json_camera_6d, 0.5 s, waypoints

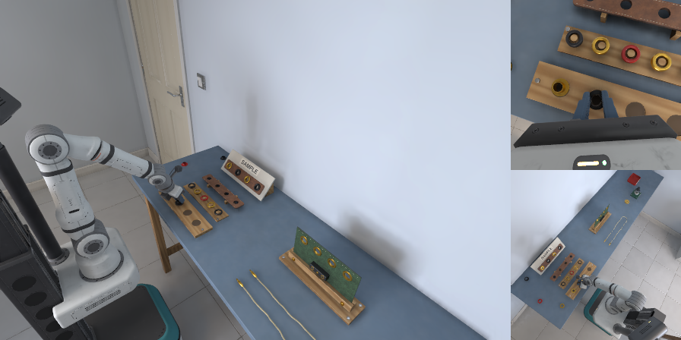R -353 136 1289, 18 53 83, 87 30 -38, 22. Base. Camera 883, 2 -83 -56
{"arm": {"position": [-0.353, 0.136, 1.289], "rotation": [0.453, -0.791, 0.410, 0.874, 0.303, -0.381], "gripper": 0.022}, "base": [0.000, 0.000, 0.000]}

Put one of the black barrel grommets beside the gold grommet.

{"arm": {"position": [-0.352, 0.139, 1.292], "rotation": [0.452, -0.792, 0.410, 0.874, 0.302, -0.381], "gripper": 0.000}, "base": [0.000, 0.000, 0.000]}
